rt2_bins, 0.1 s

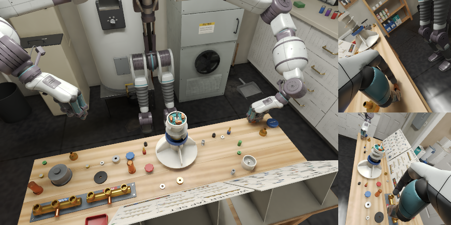R 528 -354 334, 0 1 -100, 53 85 1, 16, tips 21 33 153, 23 84 155, 9 54 92. L 471 464 23, 0 -5 -100, 6 100 -5, 7, tips 21 -39 153, 24 -78 154, 9 -54 84. Camera 1079 -138 835, -68 15 -72, 23 97 -2

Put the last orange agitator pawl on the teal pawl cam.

0 128 128 128 128 128 128 221 128 128 128 128 128 128 128 128 128 128 128 129 128 128 128 255 128 128 128 128 128 128 128 128 128
